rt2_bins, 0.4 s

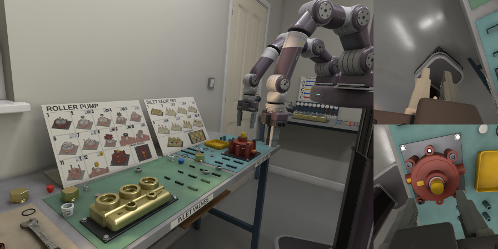R 467 86 159, 2 1 -100, 93 -37 2, 60. L 363 368 151, 0 -1 -100, 52 -85 1, 19. Base. Camera 453 1260 378, 26 -94 -20, -96 -28 5

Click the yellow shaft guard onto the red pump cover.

0 105 113 157 128 128 128 93 128 128 128 128 128 128 203 128 128 128
